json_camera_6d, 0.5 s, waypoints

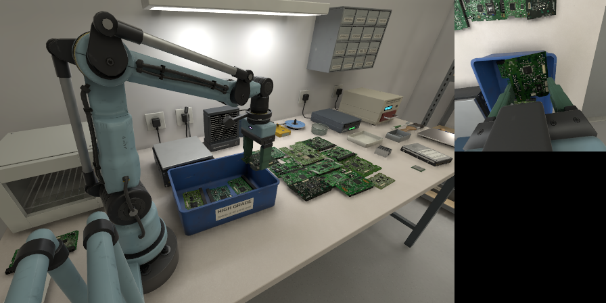R 86 22 619, 1 87 49, 51 42 -75, 69. Camera 491, 0 -86 -50
{"arm": {"position": [0.086, 0.022, 0.619], "rotation": [0.861, -0.255, 0.440, 0.508, 0.416, -0.754], "gripper": 0.069}}

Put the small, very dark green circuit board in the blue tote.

{"arm": {"position": [0.011, 0.097, 0.669], "rotation": [0.861, -0.256, 0.439, 0.508, 0.417, -0.754], "gripper": 0.059}}
